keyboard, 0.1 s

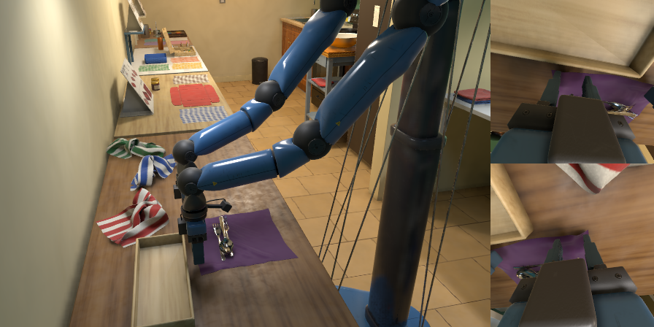R -185 698 1107, 0 100 0, -21 0 98, 42. L -144 700 919, 0 100 0, -20 0 98, 44. Base. Camera 1540, -1 42 91, 100 2 0

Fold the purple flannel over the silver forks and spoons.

R> a1 f3 L> f3 s1
